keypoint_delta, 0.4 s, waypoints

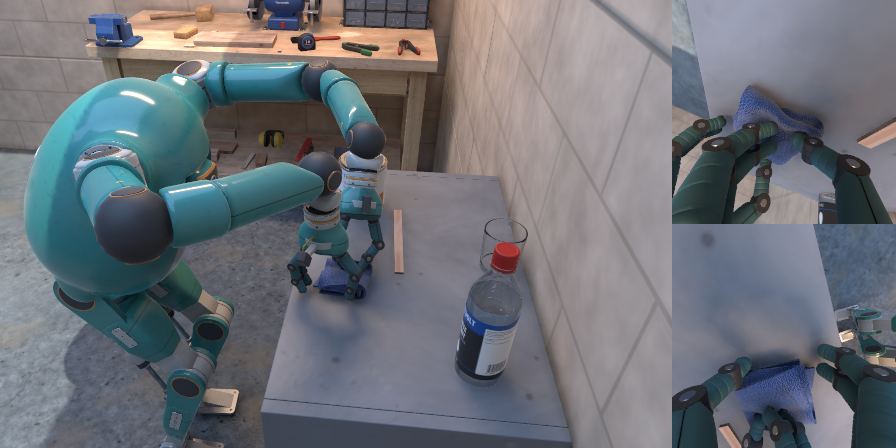R -11 656 721, 5 100 -3, -92 5 38, 71, tips 0 -45 146, 12 44 146, -12 44 147. L 40 651 784, -9 86 -50, 95 22 21, 14, tips 0 16 145, 12 -15 147, -12 -15 147. Camera 683, 0 58 81, 100 -1 0

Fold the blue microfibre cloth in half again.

R509503502506500499498501503t500500500i500500500m500500500 L500501500505501501497499499t500502500i500500500m500500500
